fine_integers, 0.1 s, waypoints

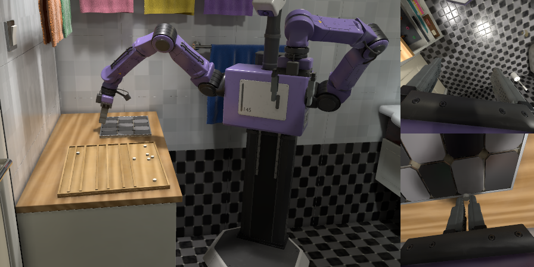R 236 -706 55, 15 -19 -97, 81 59 0, 11. L 486 172 317, 0 0 -100, 0 100 0, 94. Base. Camera 1651 367 597, -87 -36 -33, -39 92 3
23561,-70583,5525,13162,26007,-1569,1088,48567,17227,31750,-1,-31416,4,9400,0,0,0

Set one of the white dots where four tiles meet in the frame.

14019,-72255,5282,13113,26042,-1704,654,48549,17228,31756,-3,-31426,0,9400,-38,1,1
